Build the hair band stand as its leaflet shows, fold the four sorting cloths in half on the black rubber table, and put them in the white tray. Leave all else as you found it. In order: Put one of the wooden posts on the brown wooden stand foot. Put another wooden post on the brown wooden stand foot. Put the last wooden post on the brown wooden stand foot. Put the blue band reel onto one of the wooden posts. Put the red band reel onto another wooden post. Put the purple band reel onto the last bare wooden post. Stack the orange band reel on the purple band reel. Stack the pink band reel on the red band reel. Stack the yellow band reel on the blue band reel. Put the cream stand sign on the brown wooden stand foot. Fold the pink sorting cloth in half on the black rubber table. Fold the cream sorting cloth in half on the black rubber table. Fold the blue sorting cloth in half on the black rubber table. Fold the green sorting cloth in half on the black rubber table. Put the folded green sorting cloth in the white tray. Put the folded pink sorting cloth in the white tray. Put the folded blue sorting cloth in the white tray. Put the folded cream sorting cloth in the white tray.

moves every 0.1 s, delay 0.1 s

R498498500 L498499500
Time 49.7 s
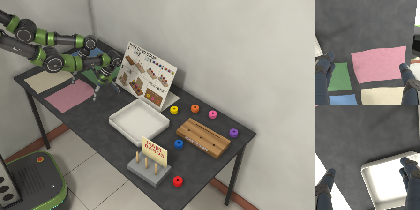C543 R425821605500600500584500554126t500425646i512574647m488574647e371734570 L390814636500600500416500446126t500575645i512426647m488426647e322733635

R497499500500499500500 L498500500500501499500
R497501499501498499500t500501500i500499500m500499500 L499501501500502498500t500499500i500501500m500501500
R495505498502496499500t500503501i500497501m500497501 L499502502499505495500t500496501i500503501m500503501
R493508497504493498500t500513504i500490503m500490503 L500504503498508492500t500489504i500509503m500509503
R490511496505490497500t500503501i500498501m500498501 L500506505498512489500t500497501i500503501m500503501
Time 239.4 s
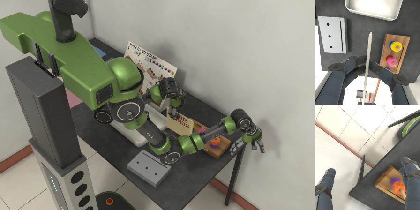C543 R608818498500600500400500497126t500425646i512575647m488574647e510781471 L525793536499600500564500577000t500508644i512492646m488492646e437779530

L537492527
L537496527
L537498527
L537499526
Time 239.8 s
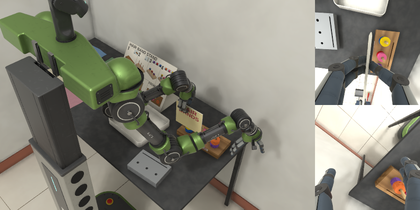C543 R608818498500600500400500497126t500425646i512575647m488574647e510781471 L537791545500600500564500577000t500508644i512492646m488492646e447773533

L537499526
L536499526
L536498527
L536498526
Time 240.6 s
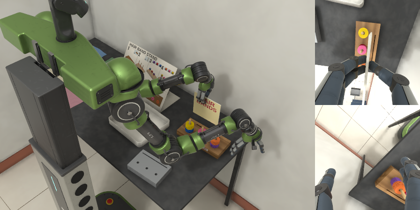C543 R608818498500600500400500497126t500425646i512575647m488574647e510781471 L561791561499600500564500577000t500508644i512492646m488492646e464756540

L517517513
L509527507
L503532503
L500536501
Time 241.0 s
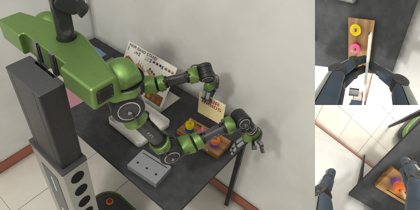C543 R608818498500600500400500497126t500425646i512575647m488574647e510781471 L567797565500600500564500577000t500508644i512492646m488492646e469749543

L498537500
L498535500
L498531500
L498523500
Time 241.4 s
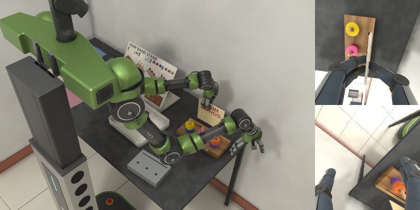C543 R608818498500600500400500497126t500425646i512575647m488574647e510781471 L567808565500600500564500577000t500508644i512492646m488492646e469749543

L498515500
L498508500
hold
hold
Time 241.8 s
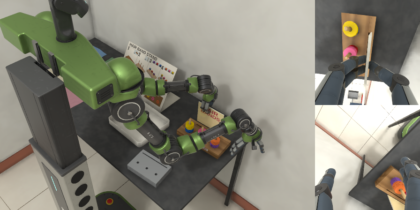C543 R608818498500600500400500497126t500425646i512575647m488574647e510781471 L567814565500600500564500577000t500508644i512492646m488492646e470749543

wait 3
L497500500499500500500
L497501500
L497503500498500500500
L498504501497501500500
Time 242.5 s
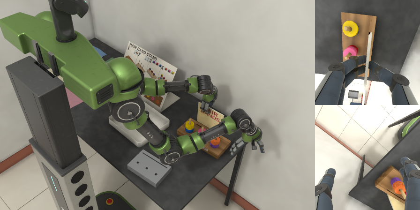C543 R608818498500600500400500497126t500425646i512575647m488574647e510781471 L567815565500600499564501576000t500508644i512492646m488492646e470749543

L498505501497501501500
L498505501496501501500
L498505501
L498504501497500500500
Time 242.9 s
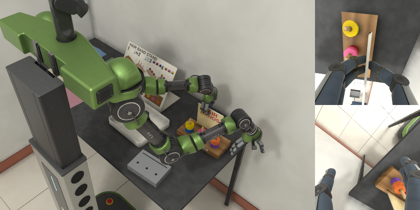C543 R608818498500600500400500497126t500425646i512575647m488574647e510781471 L567817565499600496565504576000t500508644i512492646m488492646e471747544

L497504501497500500500
hold
L497501500498500500500
hold
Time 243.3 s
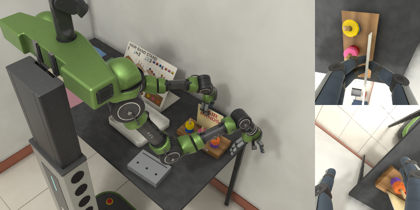C543 R608818498500600500400500497126t500425646i512575647m488574647e510781471 L567818566499600493565506576000t500508644i512492646m488492646e471746545

hold
L498499500
hold
hold
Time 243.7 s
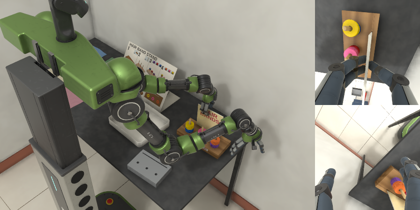C543 R608818498500600500400500497126t500425646i512575647m488574647e510781471 L567818566498600492565507576000t500508644i512492646m488492646e471746545

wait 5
L497498500
hold
hold
hold
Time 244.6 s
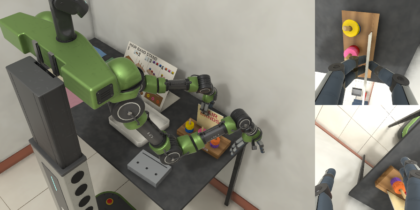C543 R608818498500600500400500497126t500425646i512575647m488574647e510781471 L567818566499600492565507576000t500508644i512492646m488492646e471746545

hold
L497501500t500490496m500510496
L497502500
L497502500
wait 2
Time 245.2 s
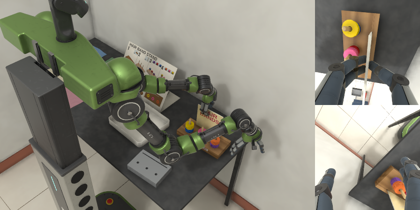C543 R608818498500600500400500497126t500425646i512575647m488574647e510781471 L567819566498600492565507576000t500509645i512492646m488493646e471746545

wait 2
L498498500
hold
L499497499
L500497499
L500498499
hold
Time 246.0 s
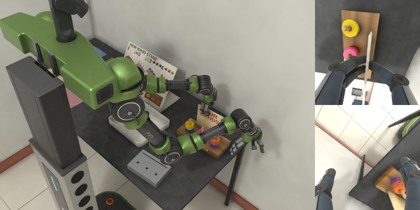C543 R608818498500600500400500497126t500425646i512575647m488574647e510781471 L567819566498600492565507576000t500509645i512492646m488493646e472745545

hold
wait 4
L497499500
L497500500
hold
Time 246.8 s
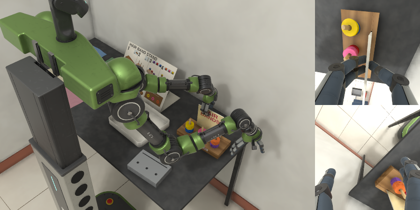C543 R608818498500600500400500497126t500425646i512575647m488574647e510781471 L568819566498600492565507576000t500509645i512492646m488493646e472744545

hold
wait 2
L496498501
hold
L496499501
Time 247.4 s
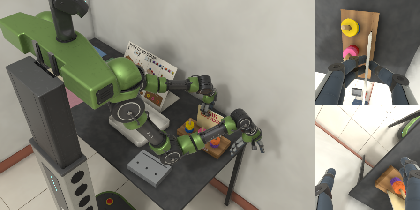C543 R608818498500600500400500497126t500425646i512575647m488574647e510781471 L567819566499600492565507576000t500509645i512492646m488493646e472744545

L497500500
L497500500
L497501500
L498501500
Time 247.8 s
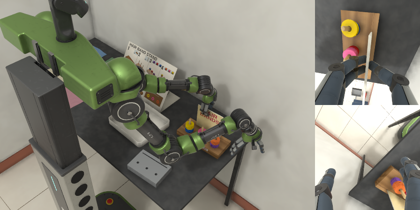C543 R608818498500600500400500497126t500425646i512575647m488574647e510781471 L567820566498600492565507576000t500509645i512492646m488493646e472744546

hold
L498500500
hold
hold
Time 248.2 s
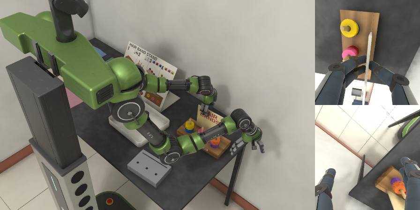C543 R608818498500600500400500497126t500425646i512575647m488574647e510781471 L567821566498600492565507576000t500509645i512492646m488493646e472744546

hold
L497499500
L497500500
L497502499
L497503499
L498504499
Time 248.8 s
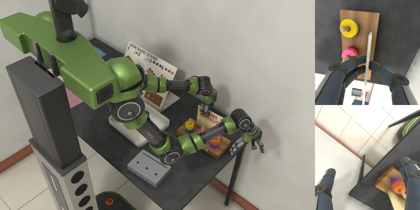C543 R608818498500600500400500497126t500425646i512575647m488574647e510781471 L567821566498600492565507576000t500509645i512492646m488493646e473743546

L498505499
L498505500500500501500
L497505499e516464502
L495504499e512475501
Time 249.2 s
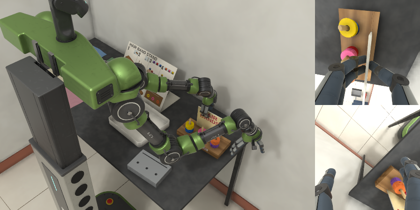C543 R608818498500600500400500497126t500425646i512575647m488574647e510781471 L567823566498600492565507576000t500509645i512492646m488493646e475740546

L494503498e502495500
hold
hold
hold
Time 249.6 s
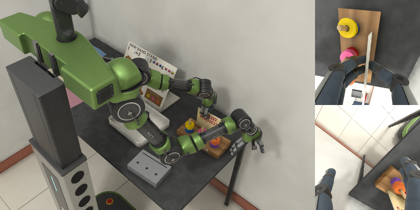C543 R608818498500600500400500497126t500425646i512575647m488574647e510781471 L567825565497600492565508576000t500509645i512492646m488493646e477735546

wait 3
Lt500495498i500504499m500505498
Lt500501500i500501500m500501500
Lt500502500i500499500m500498500
Lt500503500i500497500m500497500
L496499500t500503500i500496500m500496500
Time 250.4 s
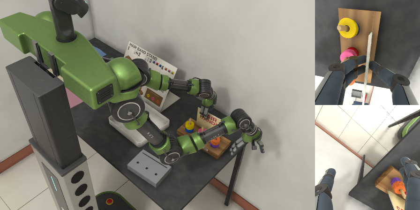C543 R608818498500600500400500497126t500425646i512575647m488574647e510781471 L567825565497600492565508576002t500511645i512492647m488492647e477735546

Lt500508500i500492500m500491500
Lt500511500i500488500m500488500
Lt500510500m500489500
Li500493500m500493500
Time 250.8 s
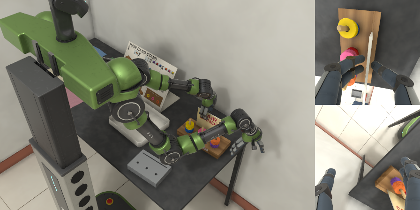C543 R608818498500600500400500497126t500425646i512575647m488574647e510781471 L567825565497600492565508576016t500518645i512485646m488484647e477735546

hold
Li500498500
hold
hold
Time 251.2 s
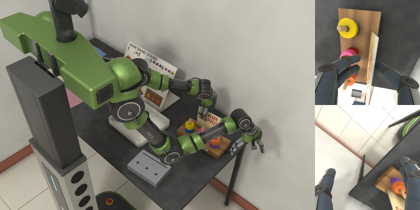C543 R608818498500600500400500497126t500425646i512575647m488574647e510781471 L567825565497600492565508576029t500524645i512478646m488477647e477735546

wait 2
L497496500t500501500e494510499
L496492500501500500500t500502500i500499500m500499500e491520498
L496487499502500499500e487529497
L496481499t500502500i500498500m500498500
